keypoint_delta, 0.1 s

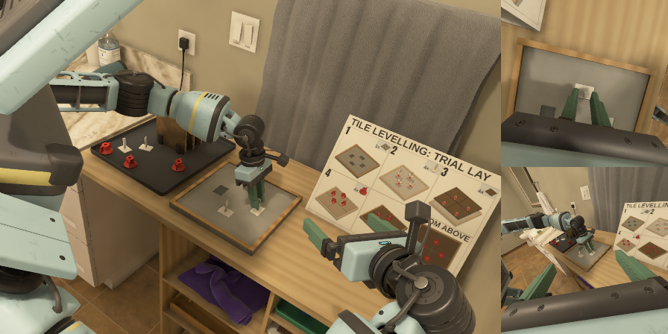R 207 429 460, -27 31 91, 96 4 27, 110. L 110 704 816, 23 96 -15, -56 0 -83, 22. Base. Camera 752, 8 59 81, 99 -13 0

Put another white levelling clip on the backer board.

R500500500 L484461505507500500505500515
